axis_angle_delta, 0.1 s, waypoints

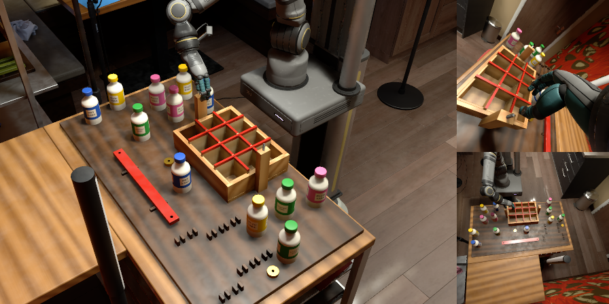R 422 57 191, -1 4 -100, 25 97 3, 35, tips 13 15 104, 20 63 105, 5 63 105. Base. Camera 992 979 977, -43 -59 -68, -81 58 0

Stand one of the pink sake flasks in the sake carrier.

position: 0.7 -7.6 -1.0; rotation: -0.16 -0.03 -0.99 8.6; gripper: 3.6; thumb: 0.0 0.0 0.0; index: 0.0 0.0 0.0; middle: 0.0 0.0 0.0
base: 0.0 0.0 0.0
